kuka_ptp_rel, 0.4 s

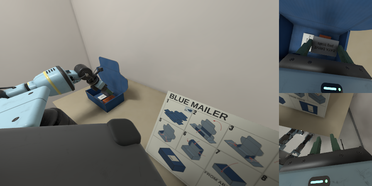R joints 152 59 -85 136 -69 92 30, 366 -214 266, 24 9 -97, 74 -66 12, 31. L joints 132 132 -95 117 -98 65 6, 265 664 101, 47 18 -86, 35 -94 0, 84. Torso joints 343. Base. Head 59 36. Camera 181 75 479, 42 69 -59, 86 -52 0

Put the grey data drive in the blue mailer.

R: PTP_REL {A1 -0.26, A2 0.09, A3 -0.18, A4 0.18, A5 -0.27, A6 -0.19, A7 0.02}
L: PTP_REL {A1 1.65, A2 -1.39, A3 -9.38, A4 -2.48, A5 -4.57, A6 -6.91, A7 0.54}
L: GRIP(73.9)
SET_torso({t1 1.9})
